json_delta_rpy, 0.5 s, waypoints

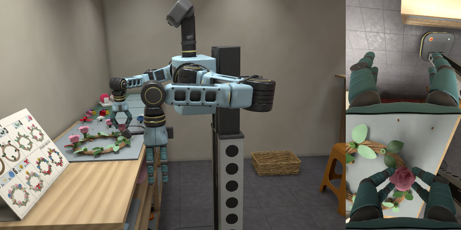R 398 -219 94, 2 -10 -99, -99 -13 0, 32, tips 19 -24 131, 19 25 131, -19 25 131, -19 -26 131. L 202 501 159, 0 0 -100, 0 -100 0, 112, tips 19 66 131, 19 -66 131, -19 -66 131, -19 66 131. Base. Camera 181 1267 513, -4 -97 -25, -100 5 -5

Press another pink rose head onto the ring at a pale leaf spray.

{"right": {"position": {"x": -0.6, "y": 0.1, "z": -6.2}, "rotation": {"roll": 0.0, "pitch": 0.1, "yaw": 0.0}, "grip": 0.13, "thumb": {"thumb_x": -1.0, "thumb_y": 16.6, "thumb_z": -6.0}, "index": {"index_x": 0.0, "index_y": -26.5, "index_z": -10.0}, "middle": {"middle_x": 0.0, "middle_y": -29.2, "middle_z": -11.1}, "ring": {"ring_x": 0.0, "ring_y": 30.5, "ring_z": -12.0}}, "left": {"position": {"x": 0.0, "y": 0.1, "z": -0.1}}, "base": {"forward": 0.0, "left": -0.1, "turn_left": 0.0}}
